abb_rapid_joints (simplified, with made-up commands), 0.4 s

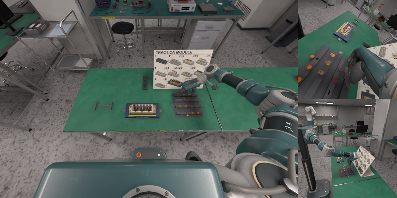R joints 64 55 -88 70 123 -69 -88, 499 -269 77, -14 1 -99, -1 100 1, 8, tips 18 30 107, 18 63 108, 7 43 74, -10 40 66, -21 39 59. Torso joints 785. Base. Head 0 60. Camera 120 -5 689, 50 0 -87, 0 -100 0
MoveAbsJ [64.5,55.1,-87.7,69.8,123.4,-69.4,-87.8], v10, fine, tool0;
g_MoveTo 8.2;
Set_thumb [17.7,30.1,106.6];
Set_index [17.6,63.4,108.1];
Set_middle [6.6,43.2,74.4];
Set_ring [-9.8,40.4,66.0];
Set_little [-21.3,39.2,59.3];
Set_torso [784.6];
Set_base [0.0,0.0,0.0];
Set_head [0.1,60.2];

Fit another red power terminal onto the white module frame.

MoveAbsJ [61.7,51.9,-88.4,57.3,126.5,-71.7,-98.3], v150, fine, tool0;
g_MoveTo 8.6;
Set_thumb [17.7,30.0,106.6];
Set_index [17.4,63.3,108.1];
Set_middle [6.5,43.4,73.8];
Set_ring [-9.9,39.8,65.5];
Set_little [-21.1,39.1,59.3];
Set_base [0.2,0.0,0.0];
